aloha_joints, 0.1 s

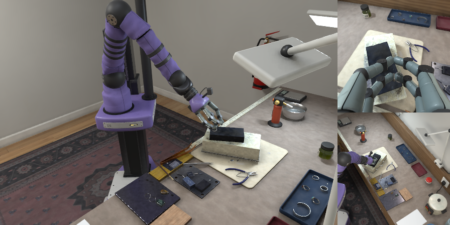R joints -24 30 41 129 -148 25 -134, 336 475 152, 35 64 -68, 88 -47 0, 0, tips 18 -6 146, 18 7 146, -18 8 146, -18 -7 146. Torso joints 502. Camera 1219 318 679, -88 -4 -47, -2 100 -5
[-0.422, 0.519, 0.720, 2.259, -2.583, 0.431, -2.342, 0.00, 0.018, -0.006, 0.146, 0.018, 0.007, 0.146, -0.018, 0.008, 0.146, -0.018, -0.007, 0.146, 0.502]

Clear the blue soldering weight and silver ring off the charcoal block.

[-0.324, 0.450, 0.749, 2.287, -2.615, 0.370, -2.314, 0.00, 0.018, -0.004, 0.145, 0.018, 0.004, 0.144, -0.018, 0.003, 0.144, -0.018, -0.003, 0.145, 0.502]
